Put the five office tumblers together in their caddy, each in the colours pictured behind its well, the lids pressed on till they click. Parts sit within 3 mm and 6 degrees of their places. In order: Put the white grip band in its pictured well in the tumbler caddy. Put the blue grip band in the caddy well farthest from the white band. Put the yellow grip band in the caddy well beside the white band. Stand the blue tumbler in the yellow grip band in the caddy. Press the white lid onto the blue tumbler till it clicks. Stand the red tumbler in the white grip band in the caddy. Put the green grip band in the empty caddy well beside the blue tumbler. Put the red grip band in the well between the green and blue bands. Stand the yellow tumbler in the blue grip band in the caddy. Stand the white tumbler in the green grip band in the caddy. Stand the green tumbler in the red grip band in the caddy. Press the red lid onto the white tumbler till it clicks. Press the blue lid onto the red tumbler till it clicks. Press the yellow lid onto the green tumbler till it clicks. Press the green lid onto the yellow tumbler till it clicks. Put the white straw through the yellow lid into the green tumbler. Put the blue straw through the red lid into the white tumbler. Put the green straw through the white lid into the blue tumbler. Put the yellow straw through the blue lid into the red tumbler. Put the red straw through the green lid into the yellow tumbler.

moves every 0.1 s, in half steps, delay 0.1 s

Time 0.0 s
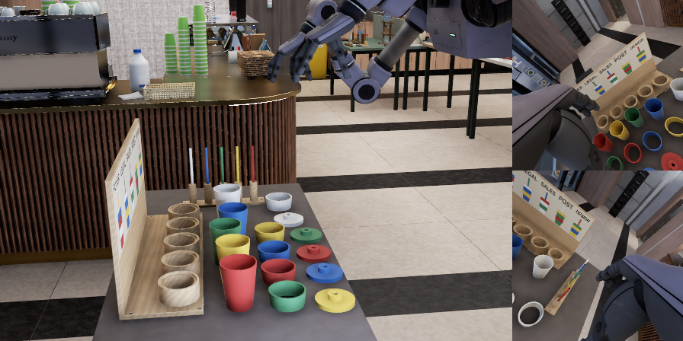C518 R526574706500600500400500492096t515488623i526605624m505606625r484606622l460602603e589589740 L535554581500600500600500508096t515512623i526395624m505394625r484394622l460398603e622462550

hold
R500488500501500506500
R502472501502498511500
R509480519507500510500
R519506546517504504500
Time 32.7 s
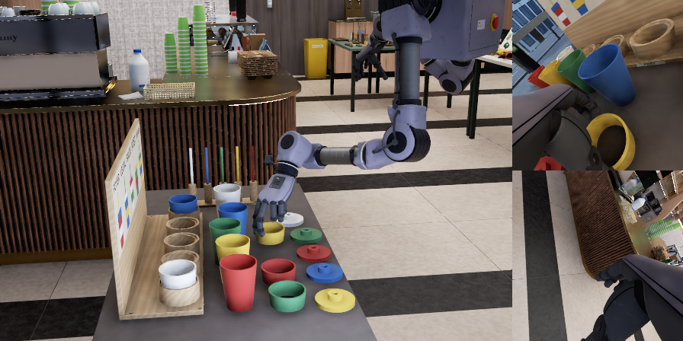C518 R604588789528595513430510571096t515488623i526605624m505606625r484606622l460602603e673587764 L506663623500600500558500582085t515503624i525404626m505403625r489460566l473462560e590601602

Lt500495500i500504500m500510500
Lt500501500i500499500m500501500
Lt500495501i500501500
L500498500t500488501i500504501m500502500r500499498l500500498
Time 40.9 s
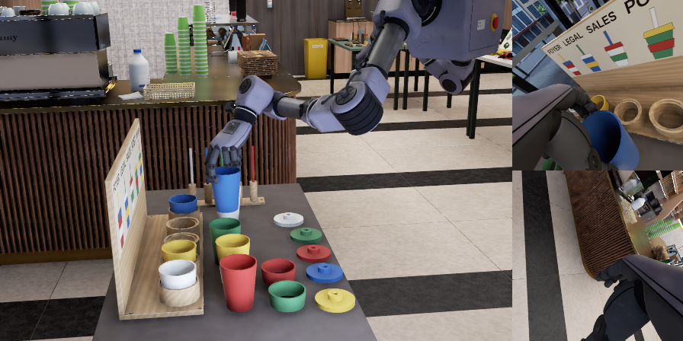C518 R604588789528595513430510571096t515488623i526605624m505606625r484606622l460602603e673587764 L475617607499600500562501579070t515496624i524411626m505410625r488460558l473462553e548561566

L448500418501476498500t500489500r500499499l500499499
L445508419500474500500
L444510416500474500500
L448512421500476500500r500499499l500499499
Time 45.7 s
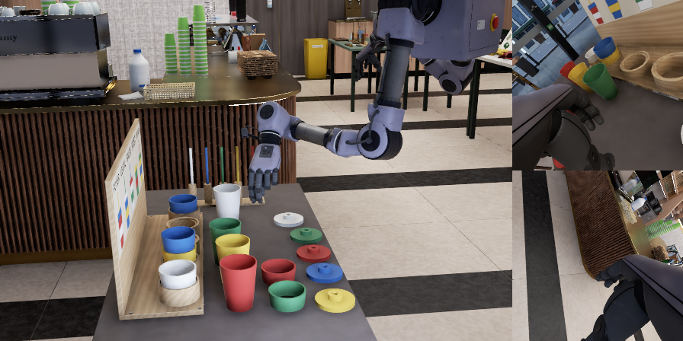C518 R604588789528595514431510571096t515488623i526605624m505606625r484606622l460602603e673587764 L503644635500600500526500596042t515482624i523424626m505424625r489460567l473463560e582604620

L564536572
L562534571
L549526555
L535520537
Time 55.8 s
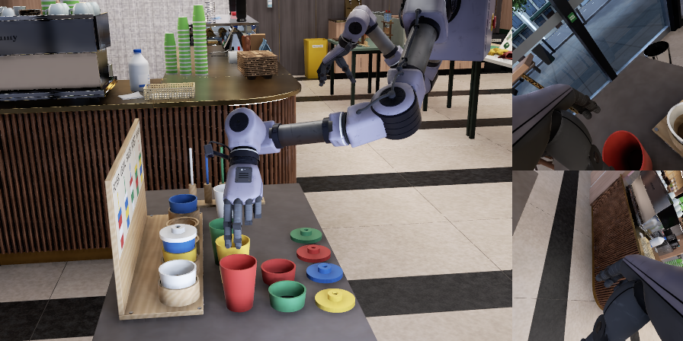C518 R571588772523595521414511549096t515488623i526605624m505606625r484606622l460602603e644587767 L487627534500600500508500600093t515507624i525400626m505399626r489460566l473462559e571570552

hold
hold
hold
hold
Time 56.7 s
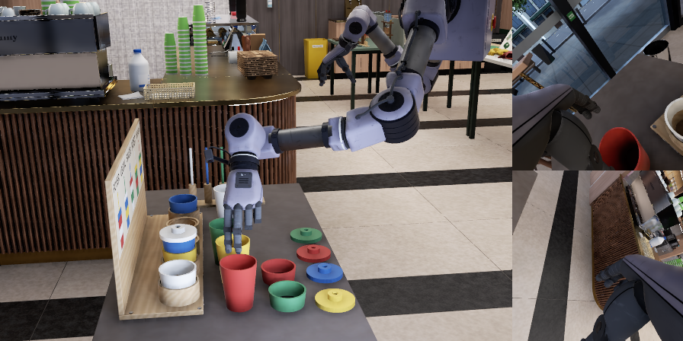C518 R571588772523595521414510550096t515488623i526605624m505606625r484606622l460602603e644587767 L487634535501600500509500600093t515507624i525400626m505399626r489460566l473462559e571575556

L503558502
L503554500t500498500m500501500
L500544500t500494500i500504500m500505500
L499534502t500491500i499507500m500508500
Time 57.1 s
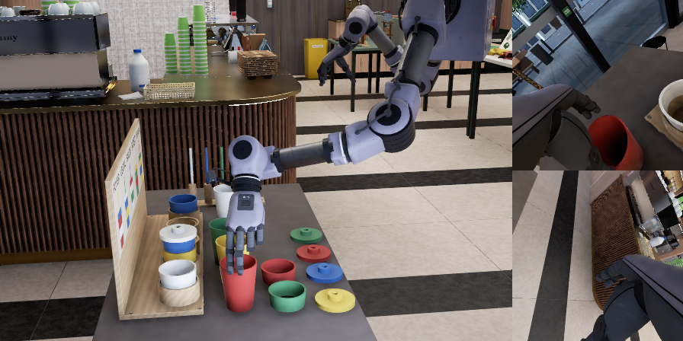C518 R571588772523595521414510550096t515488623i526605624m505606625r484606622l460602603e644587767 L487645535500600500509500600089t515505624i525401626m505401625r489460566l473462559e571581563

L500518500t500490500i499509499m500510500
L501506498500500500500t500490500i499509499m500510500
Lt500495500i499509500m500506500
Lt500497500i500500501m500500499
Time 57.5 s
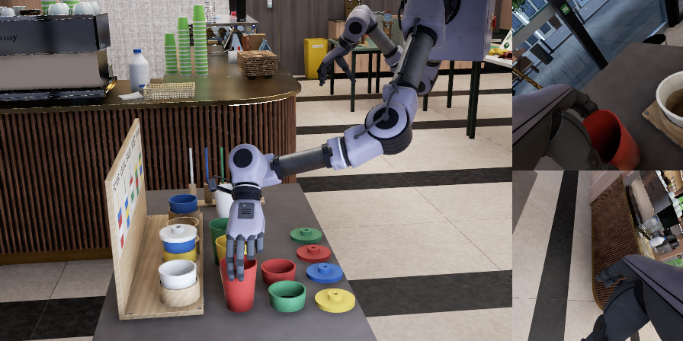C518 R571588772523595521414510550096t515488623i526605624m505606625r484606622l460602603e644587767 L487648535500600500509500600072t515497624i524410625m505410626r489460566l473462559e571582565

L499496502t500492501i500501501m500501500r500500499l500500499
L497486500t500486500i500503500m500504499r500500497l500500497
L496472499500504500500i500506500m500506500
L491454499500516500500r500500497l500500498
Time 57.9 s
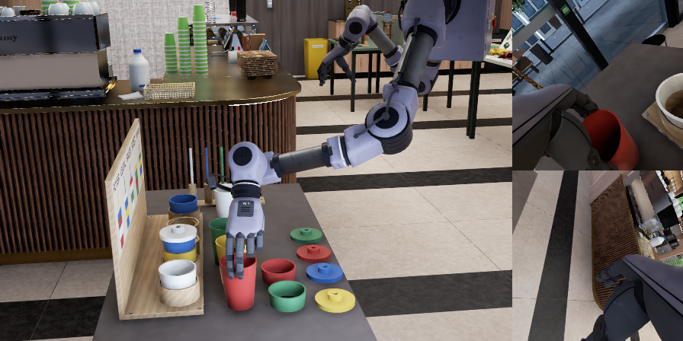C518 R571588772523595521414510550096t515488623i526605624m505606625r484606622l460602603e644587767 L487644536500600500511500599071t515495624i525409626m505409625r489460564l473462557e571581563

L486444500500528500500m500507500r500500497l500500498
L477442501500534500500t501490500l500500498
L470442504500536500500r500500497l500500498
L463446508503536500500
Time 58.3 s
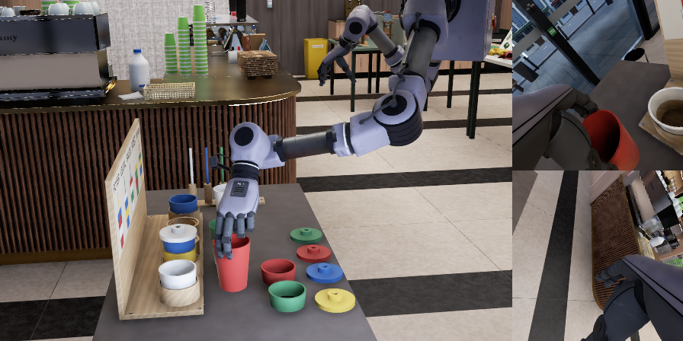C518 R571588772523595520414510550096t515488623i526605624m505606625r484606622l460602603e644587767 L482632536500600499534501594070t515495624i524409626m505409625r489460560l473462554e573572553

L455452507503536500500t501489500r500499497l500499498
L447462509500536500500
L442472513500536500500
L440482516500536500500r500499498l500499498
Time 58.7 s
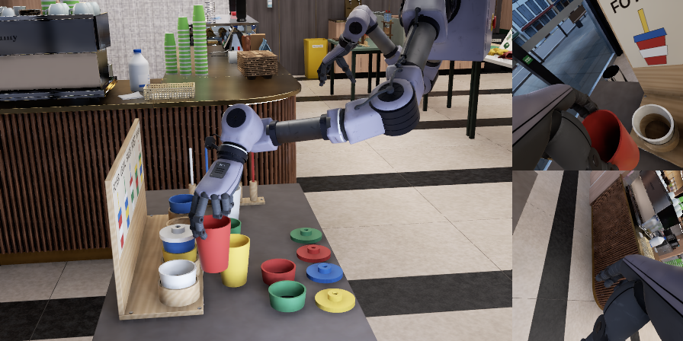C518 R571588772523595521414510550096t515488623i526605624m505606625r484606622l460602603e644587767 L471624538501600500559499581070t515495624i524409626m505409625r488459557l473461553e568568552

L436490514499536502500
L438500515500536503500
L444506514502532501500
L457506509500524500500
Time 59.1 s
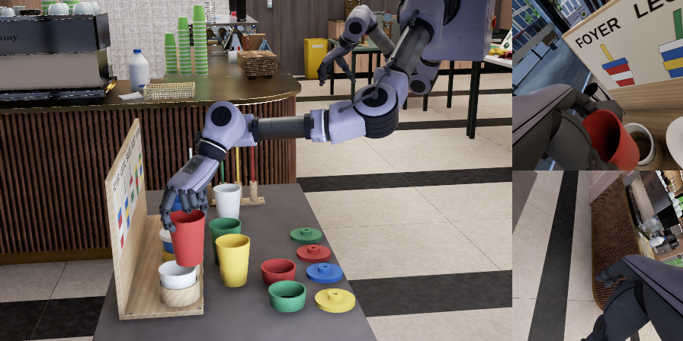C518 R571588772523595521414510550096t515488623i526605624m505606625r484606622l460602603e644587767 L457623541501600501578499563070t515495624i524409626m505409625r488458556l472460551e559571561

L473506507499514502500
L488504504499506502500
hold
hold
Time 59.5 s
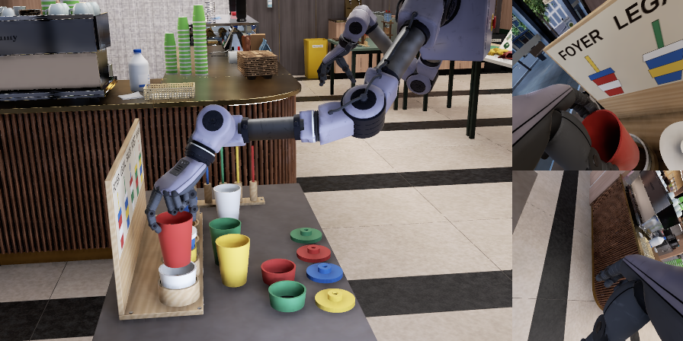C518 R571588772523595521414510550096t515488623i526605624m505606625r484606622l460602603e644587767 L454624542500600500582500557070t515495624i524409626m505409625r488458556l472460551e556572564

L501514498
L501532498
L502556501
L500572503
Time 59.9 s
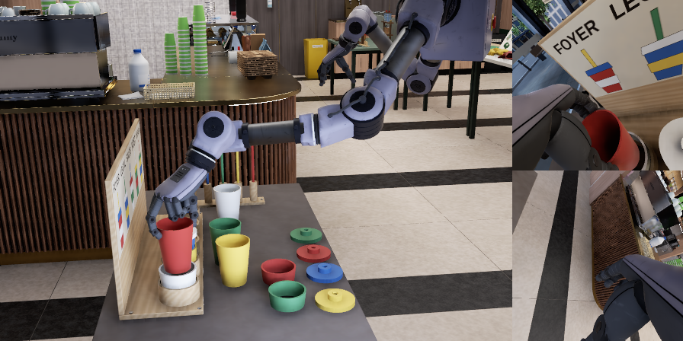C518 R571588772523595521414510550096t515488623i526605624m505606625r484606622l460602603e644587767 L454631542500600500582500557070t515495624i524409626m505409625r488458556l472460551e555575568

L499566502
L500552500t501492500i500504500m500505500r500499500
L501538498t500497500i500501500m500502500r500499500
L500526500t500501500i500499500m500499500r500501500
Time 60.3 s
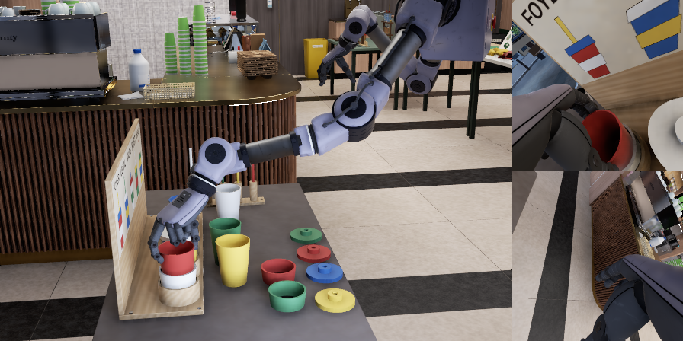C518 R571588772523595521414510550096t515488623i526605624m505606625r484606622l460602603e644587767 L454643542500600500582500557071t515496624i525409625m505409625r488457556l472460551e552577575

L498514499r500501500
Li500499500m500499500
Lt500501500i500499500m500499500
L502500501t500503500i500497500m500497500
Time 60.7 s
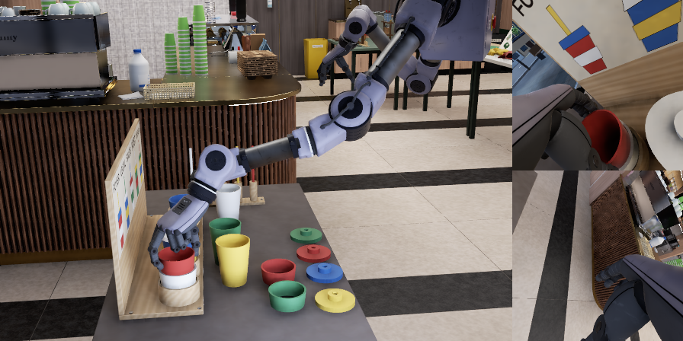C518 R571588772523595521414510550096t515488623i526605624m505606625r484606622l460602603e644587767 L454645542500600500582500557074t515497624i525408625m505407625r488458556l472460551e551577576

Lt500508500i501493500m500494500r500501503l500501502
Lt500509500m500492500r500501505l500501504
Li501495500r500501505l500501505
Li500498500r500501506l500501505
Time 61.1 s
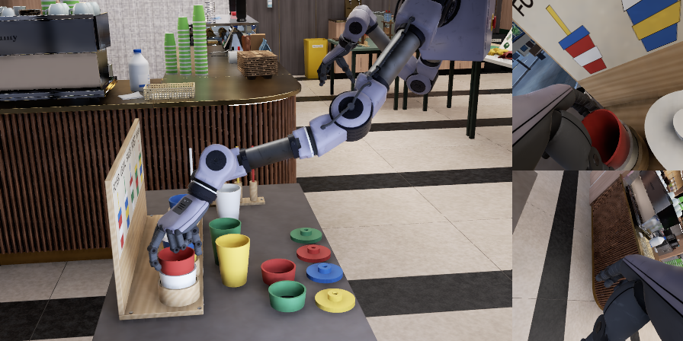C518 R571588772523595521414510550096t515488623i526605624m505606625r484606622l460602603e644587767 L454645542500600500582500557091t515506624i525400625m505400625r489459560l473461555e551577576

L500494500r500501505l500501504
L500480500r500500504l500501503
L507464497500498500500
L522450496500490500500l500500501
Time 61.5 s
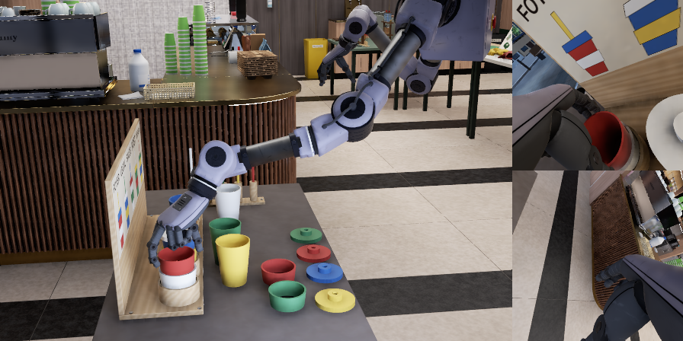C518 R571588772523595521414510550096t515488623i526605624m505606625r484606622l460602603e644587767 L454641542500600500582500558093t515507624i525399625m505399625r489460566l473463559e554577573

L546446494500482500500
L572460492500476500500
L589482492501472498500
L597508491501470498500
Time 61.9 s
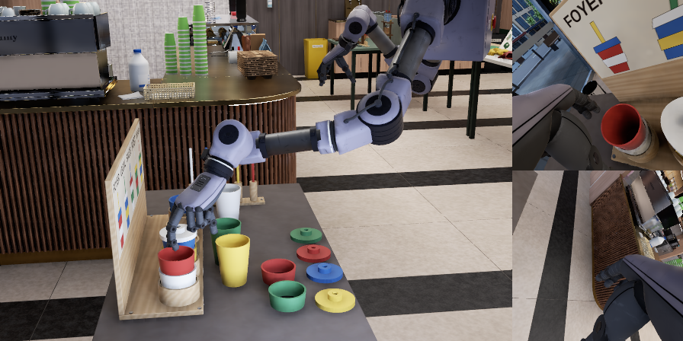C518 R571588772523595520414511550096t515488623i526605624m505606625r484606622l460602603e644587767 L469632541500600499570501571093t515507624i525399625m505399625r489460566l473462559e569573556

L597524491501468498500
L597530491501468498500
L596534490501470498500
L597536488501468498500
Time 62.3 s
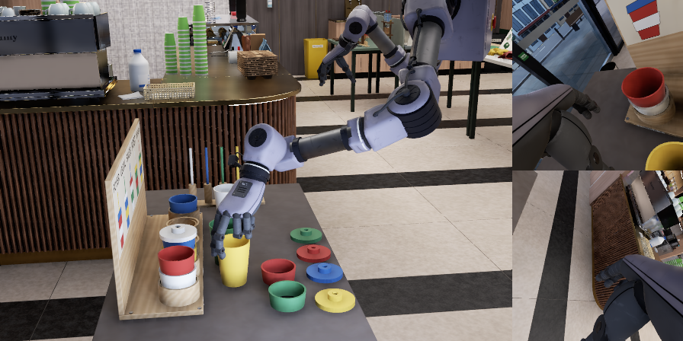C518 R571588772523595520414511550096t515488623i526605624m505606625r484606622l460602603e644587767 L490638539500600499552501585093t515507624i525399625m505399625r489460566l473462559e582567545

L596538490501468498500
L591542493500470500500
L578542494500474500500
L554532497501480498500
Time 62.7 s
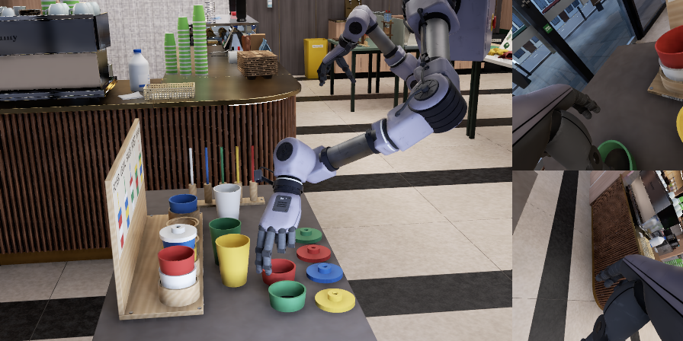C518 R571588772523595521414511550096t515488623i526605624m505606625r484606622l460602603e644587767 L510647537500600499532501595093t515507624i525399625m505399625r489460566l473462559e591565542

L530520496501488498500
L511508498
hold
hold
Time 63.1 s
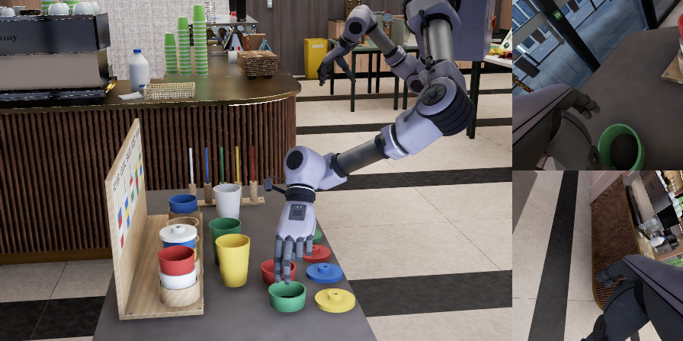C518 R571588772523595521414510550096t515488623i526605624m505606625r484606622l460602603e644587767 L514649537500600500526500596093t515507624i525399625m505399625r489460566l473462559e593566542

hold
hold
L498516499
L497532500
L500550503
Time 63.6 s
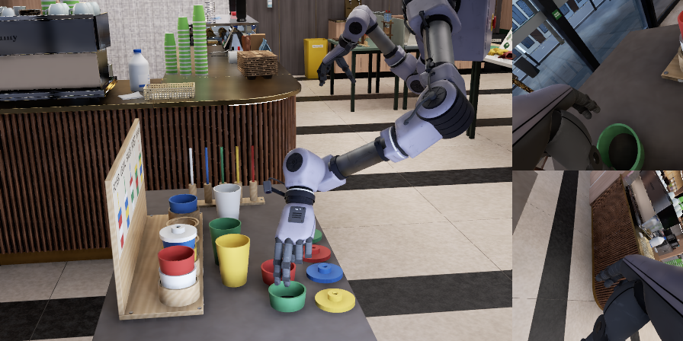C518 R571588772523595521414510550096t515488623i526605624m505606625r484606622l460602603e644587767 L513653537500600500526500596093t515507624i525399625m505399625r489460566l473462559e594571546

L499558502t500498500i500502500m500501500
L499552502t500494500i500505500m500505500
L499538502t500491500i499508500m500508500
L500518500t500490500i499509500m500510500
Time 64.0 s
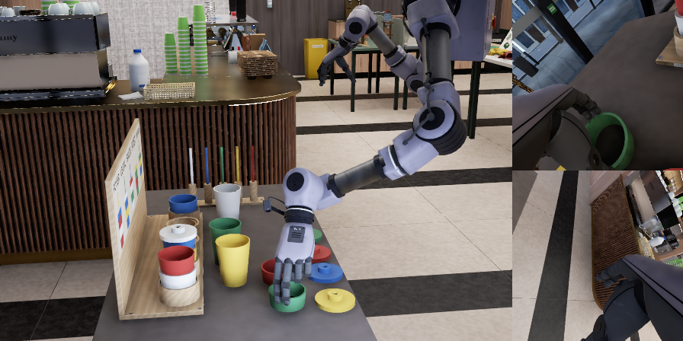C518 R571588772523595521414510550096t515488623i526605624m505606625r484606622l460602603e644587767 L513664537500600500527500596081t515501624i525405626m505404625r489460566l473462559e595581555

L501506498t500495500i499509500m500511500
Lt500501500i500499500m500501500
Lt500494501i500500501
L502498501t500487501i500501501m500501500r500500498l500500498
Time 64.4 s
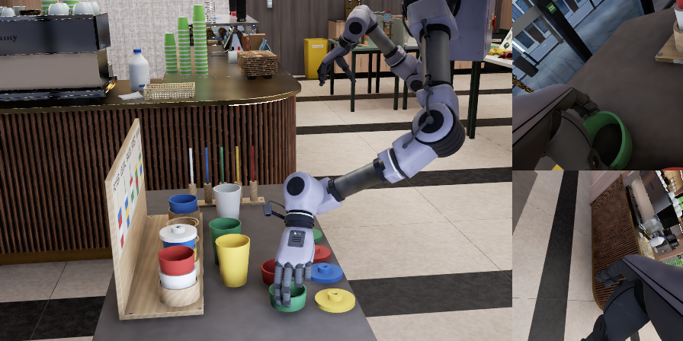C518 R571588772523595521414510550096t515488623i526605624m505606625r484606622l460602603e644587767 L513664537500600500527500596076t515499624i525408626m505408625r489460566l473462559e595582556

L499484502t500485500i500506500m500505499r500500497
L495468504500504500500t501488500r500500497l500500497
L485444511500514500500i499507500m500507500r500500497
L474422523500524500500r500500497l500500498
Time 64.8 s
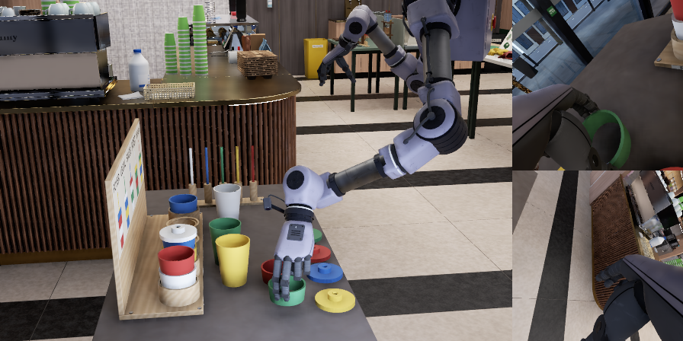C518 R571588772523595521414510550096t515488623i526605624m505606625r484606622l460602603e644587767 L512657538500600500531500595073t515496625i525408625m505407625r489460562l473462556e595577550

L466414530500528500500m500506500r500500497l500500498
L460416535500530500500
L454424544501532498500r500499497l500499498
L446430552501532498500
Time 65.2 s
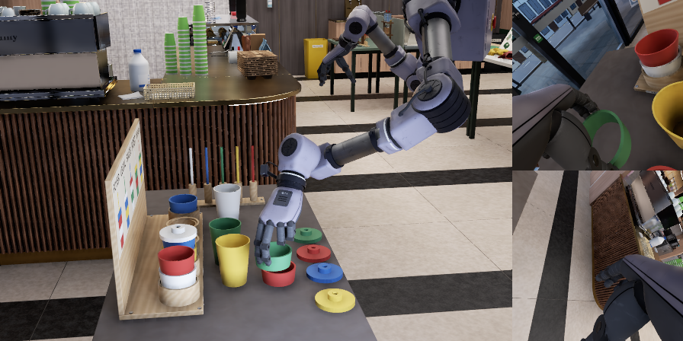C518 R571588772523595520414511550096t515488623i526605624m505606625r484606622l460602603e644587767 L503639546500600499552501585073t515496625i525408625m505407625r488459559l473462554e588561539

L438446559500530500500r500499498l500499498
L432460564502532501500
L431474566502532501500r500499499l500499498
L428484567500530500500
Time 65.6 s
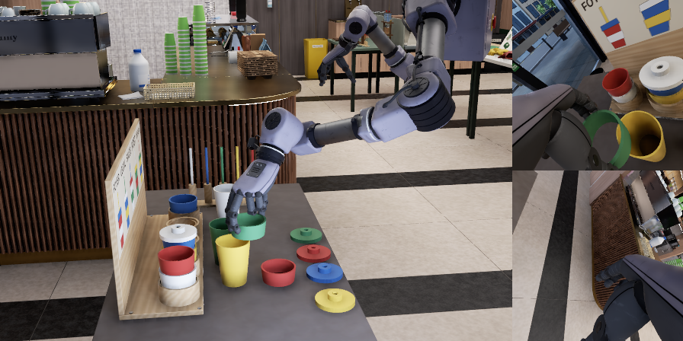C518 R571588772523595521414510550096t515488623i526605624m505606625r484606622l460602603e644587767 L489629560500600500571500571073t515496625i525408625m505408625r488458557l473461552e582568546

L425490571500530500500
L425492571500530500500
L426494570499532502500
L426494570499532502500
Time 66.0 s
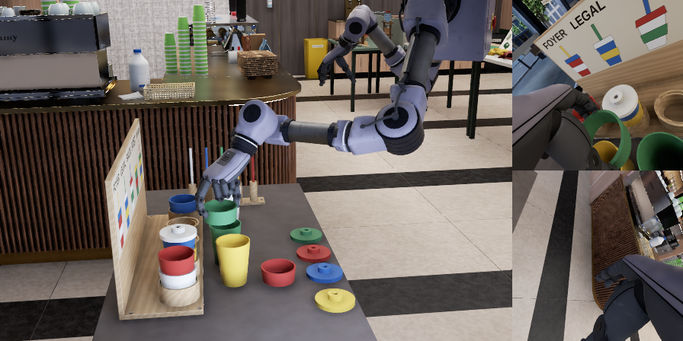C518 R571588772523595521414510550096t515488623i526605624m505606625r484606622l460602603e644587767 L472627575500600500585500552073t515496625i525408625m505408625r488458556l472460551e573584566

L428498569500530500500
L427506568500532500500
L432528564500532503500
L442550554500530503500
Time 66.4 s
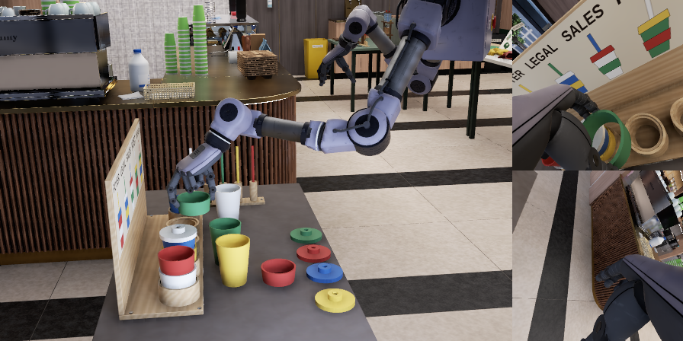C518 R571588772523595521414510550096t515488623i526605624m505606625r484606622l460602603e644587767 L456630590500600500595500530073t515496625i525408625m505408625r488458556l472460551e560588585

L459570540499530502500
L475578524499528502500
L489570509500520500500
L498544499502512501500
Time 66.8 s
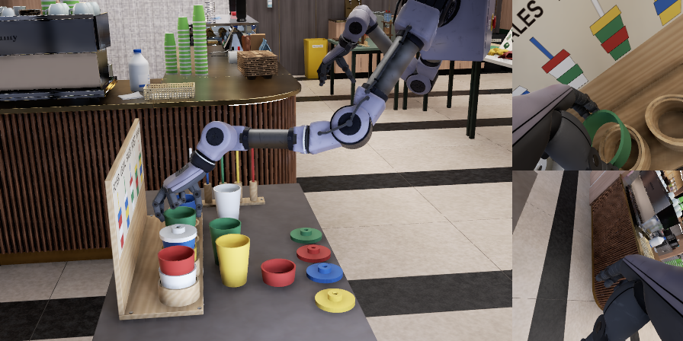C518 R571588772523595521414510550096t515488623i526605624m505606625r484606622l460602603e644587767 L449645597501600500599499511073t515496625i525408625m505408625r488458556l472460551e554588595

L501524496
L502508497
hold
hold
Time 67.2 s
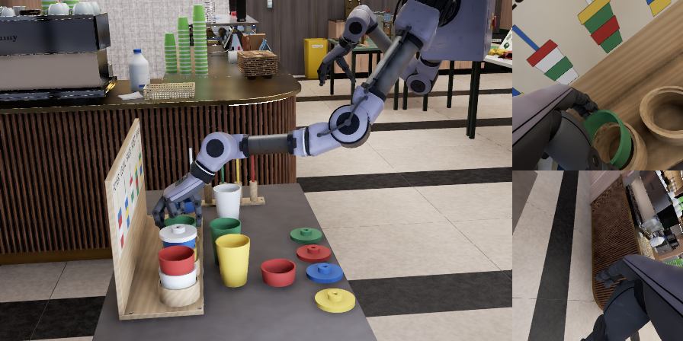C518 R571588772523595521414510550096t515488623i526605624m505606625r484606622l460602603e644587767 L449647597500600500600500508073t515496625i525408625m505408625r488458556l472460551e554588596

L501512498
L503522500t501492500i500505500m500504500l500499500
L502524501t500497500i500502500m500501500
L500518500t500500501i500499500m500499500l500501500
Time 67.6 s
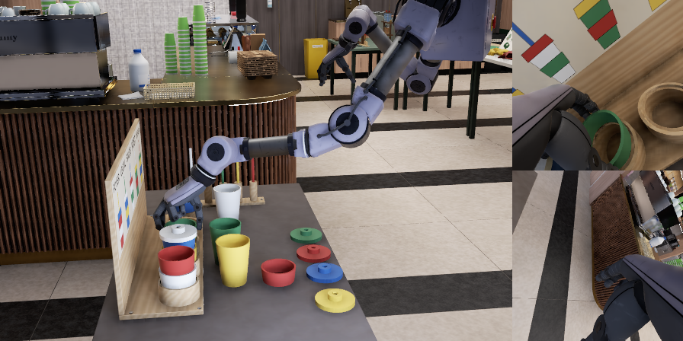C518 R571588772523595521414510550096t515488623i526605624m505606625r484606622l460602603e644587767 L450651597500600500600500508074t515497624i525408625m505407625r488458556l472460551e554588597

L500510500t500500501l500501500
L500504500t500501500i500499500m500499500
Li500499500m500499500
Lt500503499i500497500m500497500
Lt500507500i501494500m500494500r500501503l500501502
